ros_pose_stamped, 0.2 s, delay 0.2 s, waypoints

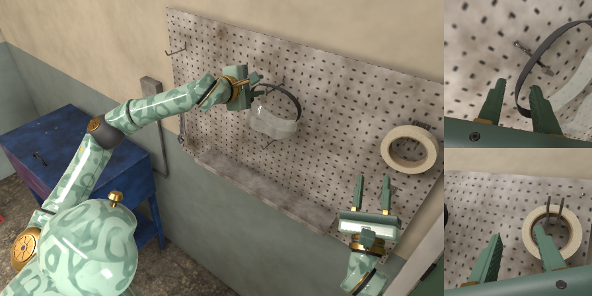R 575 -287 1436, 78 34 52, 11 -90 42, 42. L 665 80 1506, 95 -8 -30, -30 -38 -87, 31. Camera -2 -331 1939, 59 48 -65, 63 -78 0
right_pose: {position: {x: 0.5750, y: -0.2873, z: 1.4360}, orientation: {x: 0.440, y: 0.218, z: 0.870, w: 0.044}}
right_gripper: {position: 0.0417}
left_pose: {position: {x: 0.6652, y: 0.0802, z: 1.5058}, orientation: {x: -0.656, y: 0.465, z: -0.511, w: 0.302}}
left_gripper: {position: 0.0314}

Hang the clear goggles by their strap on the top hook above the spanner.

right_pose: {position: {x: 0.5748, y: -0.2870, z: 1.4362}, orientation: {x: 0.439, y: 0.217, z: 0.871, w: 0.044}}
left_pose: {position: {x: 0.6790, y: 0.0778, z: 1.5022}, orientation: {x: -0.659, y: 0.463, z: -0.511, w: 0.301}}
